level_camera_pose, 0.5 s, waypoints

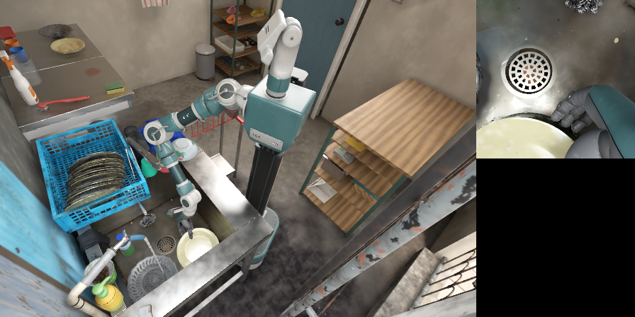R -139 1167 511, 29 74 -60, -62 62 48, 57, tips 15 14 124, 21 86 125, 4 87 125, -12 87 121, -24 52 107. Base. Camera 1251, 7 75 66, 100 -9 0
R465792378529574440438562548057t500500500i500500500m500500500r500500500l500500500 B500500500

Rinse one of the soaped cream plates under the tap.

R468788375555562444441576527058t500501500l500498500
